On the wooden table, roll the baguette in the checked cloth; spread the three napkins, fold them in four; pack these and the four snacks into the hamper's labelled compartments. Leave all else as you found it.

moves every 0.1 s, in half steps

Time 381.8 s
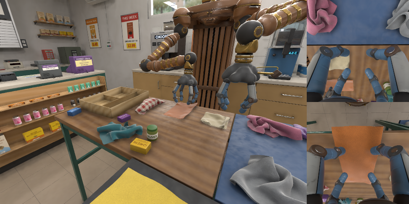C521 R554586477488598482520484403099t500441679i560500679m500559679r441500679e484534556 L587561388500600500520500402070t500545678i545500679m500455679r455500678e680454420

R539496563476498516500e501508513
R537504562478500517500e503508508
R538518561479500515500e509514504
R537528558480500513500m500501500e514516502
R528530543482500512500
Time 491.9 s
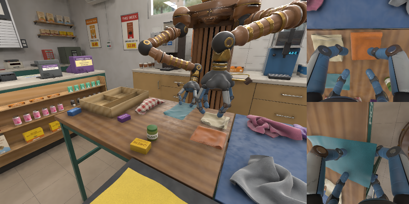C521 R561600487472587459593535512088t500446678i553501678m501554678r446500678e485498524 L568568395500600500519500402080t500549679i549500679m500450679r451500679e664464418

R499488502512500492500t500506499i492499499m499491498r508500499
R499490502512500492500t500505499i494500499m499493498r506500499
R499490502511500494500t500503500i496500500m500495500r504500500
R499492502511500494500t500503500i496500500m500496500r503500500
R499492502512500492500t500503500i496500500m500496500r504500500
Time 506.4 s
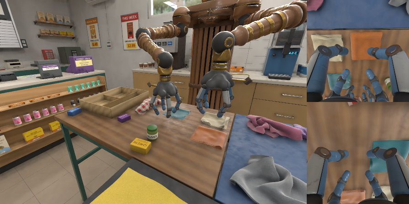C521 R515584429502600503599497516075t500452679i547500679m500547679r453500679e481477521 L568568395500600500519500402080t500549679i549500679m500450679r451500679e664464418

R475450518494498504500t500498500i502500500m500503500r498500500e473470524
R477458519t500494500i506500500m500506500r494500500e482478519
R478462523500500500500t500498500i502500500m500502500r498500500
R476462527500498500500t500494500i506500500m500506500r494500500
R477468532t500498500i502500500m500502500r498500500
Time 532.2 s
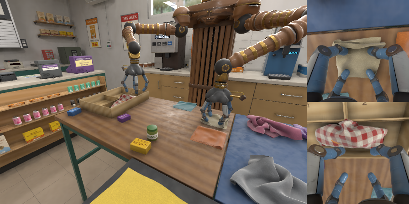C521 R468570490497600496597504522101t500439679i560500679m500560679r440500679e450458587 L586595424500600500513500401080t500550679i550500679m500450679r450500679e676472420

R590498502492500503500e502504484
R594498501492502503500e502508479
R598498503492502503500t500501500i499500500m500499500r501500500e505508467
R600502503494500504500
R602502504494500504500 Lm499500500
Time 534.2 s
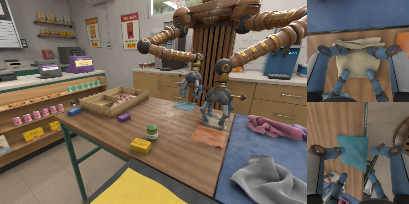C521 R565584494473588460593534512101t500440679i560500679m500560679r440500679e483497525 L586595424500600500513500401080t500549679i549500679m500450679r450500679e676472420

R501552503491500505500 Lt500501500m500501500
R497550501494500504500e513520499
R496546499495500502500e511514500 Li501501500
R495534496
R494520493497500501500i499500500m500499500r501500500
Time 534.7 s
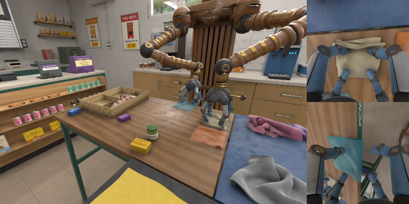C521 R564597493470584455592538510101t500440679i560500679m500560679r440500679e488504524 L586595424500600500513500401079t500550679i550500679m500451679r450500679e676472420

R490508487
R487504484
R484500481 Lm500500501
R486500481 Lt500501500
R490500487
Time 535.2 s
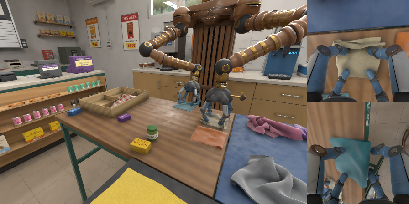C521 R561599489470584455592539510100t500440679i560500679m500560679r440500679e486502525 L586595424500600500513500401079t500550679i550500679m500451679r450500679e676472420

R494498493 Lm500499500
R497498497
hold
R499498502 Li500500501
hold
Lm501499500
Lr500501500
R499500504
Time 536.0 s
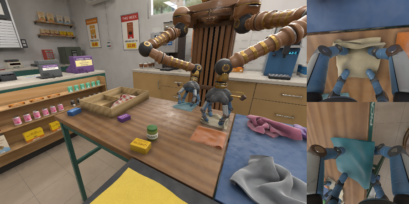C521 R560599487470584455592538510100t500440679i560500679m500560679r440500679e485501525 L586595424500600501513501401080t500550679i549500679m500450679r450500679e676472420

Li501500500
R499500504
Li501500500
Li500500499
Lm500499500
R499498502t500502499i497500499m500497499r503500499
R499498502503500497500t500507499i490500498m500490498r510500498 Lr500500499
R499496502506500496500t500505500i495500500m500495500r505500500
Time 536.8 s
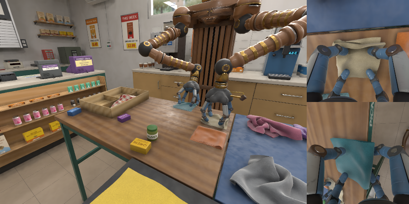C521 R560599487471585456592537511095t500443678i556500678m500557678r444500678e485501525 L586595424500600500513500401080t500550679i549500678m500450679r451500679e676472420

R499492502509500495500t500501500i499500500m500498500r501500500 Lt500500499
R498490499509500493500t500501499i496500499m500496499r503500499 Lt500500499
R499492502512500492500t500505499i492500499m500492499r507500499 Lt500500501r500500501
R499492502512500492500t500506499i491500498m500491498r508500498 Lt500500501i499500500m500502499
R499492502511500494500t500499501i501500501m500501501r499500501 Lt500495499i491500498m500509498r508500498
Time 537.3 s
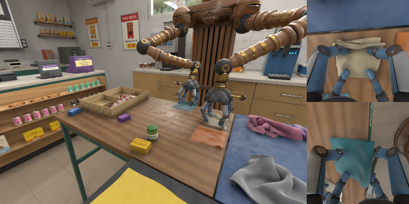C521 R560597487476590464594530514080t500449678i548500677m501549677r452500677e481497528 L586595424500600501513501401079t500549679i549500678m500450679r451500679e676472420

R499492502511500494500t500502501r502500501 Lt500489496i484500495m500517495r516500495
R499492502510500491500r501500502 Lt500492498i488500497m500512497r512500497
R499494502509500493500t500505501 Lt500497500i496500500m500504500r504500500
R499494504509500493500t500504500r504500500 Li502500502r498500502
R500494504509500493500t500505500r505500500 Lt500501501m500498502r497500502
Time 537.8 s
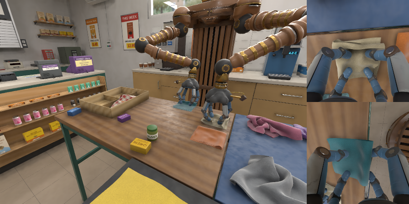C521 R560596488482595473596522516080t500453679i551500678m500552679r453500679e478494530 L586595424500600500513500401059t500541677i538500676m500463676r462500676e676472420

R501494503509500495500t500505500r505500500 Li502500501m500498501r497500501
R501494503506500496500t500505500r504500500e496488500 Lt500501501i502500501m500498501r498500501
R499496502506500496500t500505500r505500500e493486501 Li502500501m500498501r498500501
R499496504t500505500r505500500 Li502500501m500498501r498500501
R500496504503500499500t500505500r505500500
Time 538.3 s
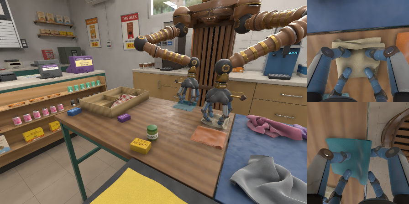C521 R560595488486597479597518518072t500461679i552500678m500552679r461500679e476491530 L586595424500600500513500401062t500542678i540500678m500460678r459500678e676472420

R500496504t500505500r505500500
Rt500505500r505500500
R500498504t500501500i498500500m500498500r502500500
Rt500504498i491500498m500491498r507500497
R501498503t500504500i496500500m500496500r504500500
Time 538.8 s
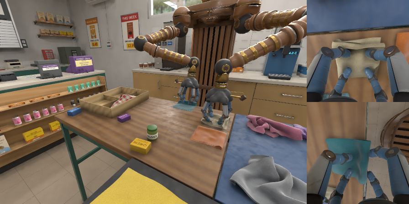C521 R560594489486597480597517518063t500466678i549500678m500550678r467500678e476491530 L586595424500600500513500401063t500542678i540500678m500460678r458500678e676472420

R501498503i493500501m500492501 Li501500501m500499501
Ri491500501m500491501
Ri489500500m500489500
Ri488500500m500488500
Rt500503499i497500499m500497499r505500499
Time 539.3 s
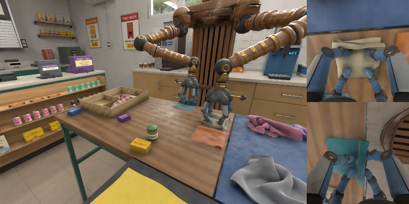C521 R561594489486597480597517518046t500470679i536500679m500536679r470500679e477491530 L586595424500600500513500401063t500542678i541500679m500459679r458500678e676472420

Rt500510496i491500495m500491495r514500494
Rt500503500i496500500m500496500r502500500
R500498504i499500502m500499502
Ri501500502m500501502r495500503
Ri497500501m500496501
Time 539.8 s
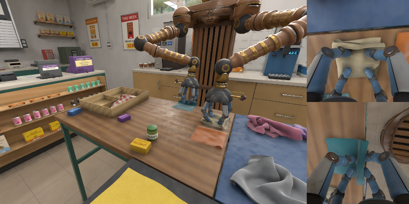C521 R561594489486597480597517518038t500474678i531500679m500532679r474500678e476491530 L586595424500600500513500401063t500542678i541500679m500459679r458500678e676472420

Rt500501500i497500499m500497499r501500500
Rt500506497i491500496m500491496r509500496
Rt500502500i496500500m500496500r502500500
Rt500500501r500500501
R500500504i500500502m500499502
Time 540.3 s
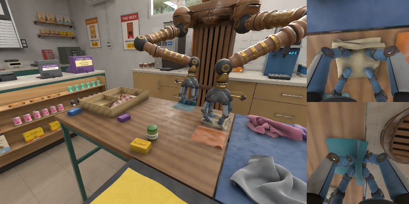C521 R561594489486597480597517518029t500477678i525500678m500525678r477500678e476491530 L586595424500600500513500401063t500542678i541500679m500459679r458500678e676472420

Rt500502500i497500499m500497499r503500499
R501498503t500508497i490500495m500490495r511500495
Rt500502500i498500500m500498500r501500500
Ri501500501m500500501r499500501
R500500504t500503498i495500498m500494498r504500498
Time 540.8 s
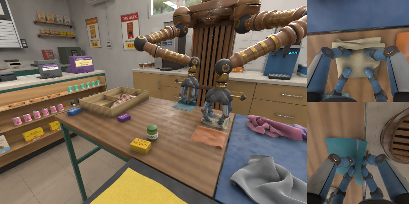C521 R561594489486597480597517518020t500480678i520500677m500520677r481500676e477491530 L586595424500600500513500401063t500542678i541500679m500459679r458500678e676472420

Rt500511494i484500492m500484491r515500492
Rt500499501i501500502m500501502r498500502
R499498502t500497502i503500502m499502502r497501502
Rt500503499i496499498m499494498r505501498
R500500504t500512493i484500490m499483489r517500490
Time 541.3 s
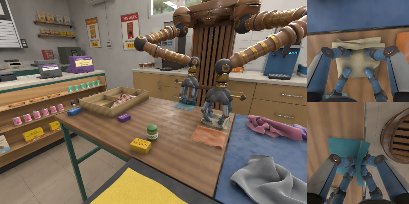C521 R561594489486597480597517518013t500483677i517500676m500515676r484500676e477491530 L586595424500600500513500401063t500542678i541500679m500459679r458500678e676472420

R500500504t500512494i484500491m500484490
Rt500494503i507499504m499506503r493502504
Rt500499501i500498501m498499500r500503501
Rt500505497i491499495m498490495r508503495
Rt500511494i485500491m499484491r516501491
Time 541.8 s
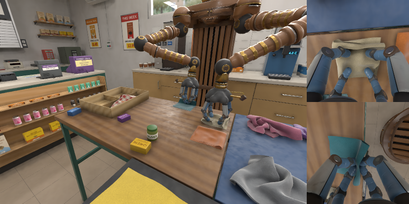C521 R561594490486597480597517518008t500485676i513500675m501513675r487499675e477492530 L586595424500600500513500401063t500542678i541500679m500459679r458500678e676472420

hold
hold
R500500504
Ri487498492
hold
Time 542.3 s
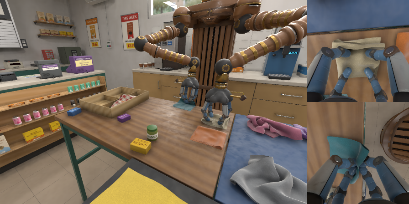C521 R561594490486597480597517518005t500487675i513501674m502512675r489497674e477492530 L586595424500600500513500401063t500542678i541500679m500459679r458500678e676472420

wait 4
R499494502
R498488499
R497480497
R494472493
R493464491
